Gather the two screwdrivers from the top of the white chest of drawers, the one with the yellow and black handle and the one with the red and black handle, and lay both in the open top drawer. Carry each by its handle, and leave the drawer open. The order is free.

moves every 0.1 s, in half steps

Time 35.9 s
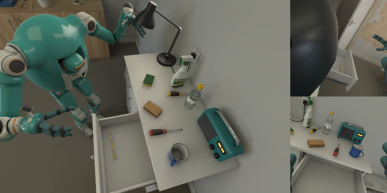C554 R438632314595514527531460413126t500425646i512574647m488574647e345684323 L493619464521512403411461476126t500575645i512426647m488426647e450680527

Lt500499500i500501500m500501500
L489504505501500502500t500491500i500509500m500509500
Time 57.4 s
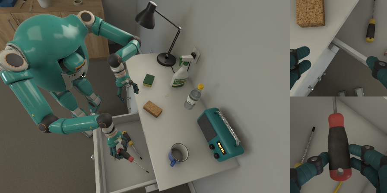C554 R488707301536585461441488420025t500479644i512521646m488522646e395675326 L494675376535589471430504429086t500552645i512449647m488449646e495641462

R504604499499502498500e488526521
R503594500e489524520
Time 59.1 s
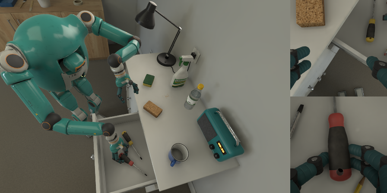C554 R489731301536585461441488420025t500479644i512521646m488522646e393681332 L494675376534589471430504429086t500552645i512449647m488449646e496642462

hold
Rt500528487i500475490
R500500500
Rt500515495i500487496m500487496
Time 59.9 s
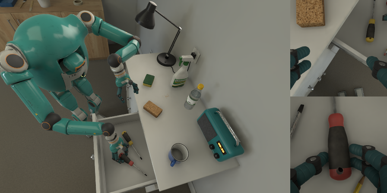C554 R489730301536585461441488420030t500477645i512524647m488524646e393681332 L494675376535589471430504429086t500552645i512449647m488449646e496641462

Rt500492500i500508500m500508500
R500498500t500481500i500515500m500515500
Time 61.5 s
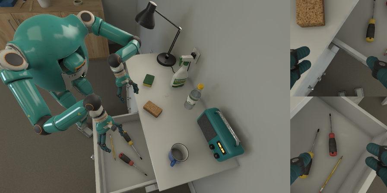C554 R477674308537584461441488420084t500448646i512550647m488549646e396668320 L494675376535589471430504429086t500552645i512449647m488449646e496641462

R459480521
R473494514
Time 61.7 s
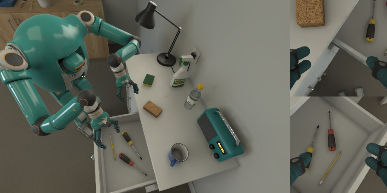C554 R473671310537584461441488420084t500448646i512550647m488549646e394669320 L494675376535589471430504429086t500552645i512449647m488449646e495641462

hold
R498502501
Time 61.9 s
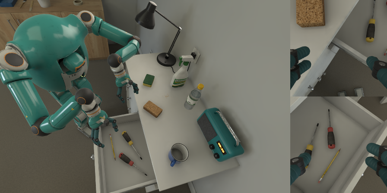C554 R471671311537584461441488420084t500448646i512550647m488549646e394669320 L494675376535589471430504429086t500552645i512449647m488449646e496641462

hold
hold
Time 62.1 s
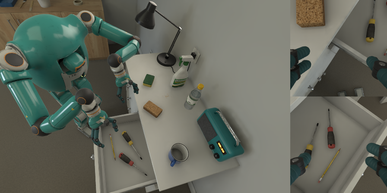C554 R471671311536584461441488420084t500448646i512550647m488549646e394669320 L494675376535589471430504429086t500552645i512449647m488449646e495641462

hold
hold
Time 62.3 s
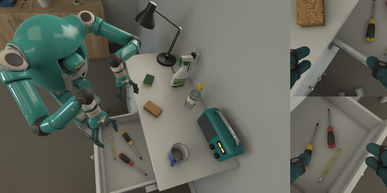C554 R471671311536584461441488420084t500448646i512550647m488549646e394669320 L494675376535589471430504429086t500552645i512449647m488449646e495641462

hold
hold
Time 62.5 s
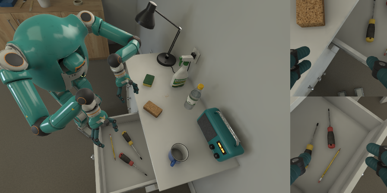C554 R471671311536585461441488420084t500448646i512550647m488549646e394669320 L494675376535589471430504429086t500552645i512449647m488449646e495641462

done
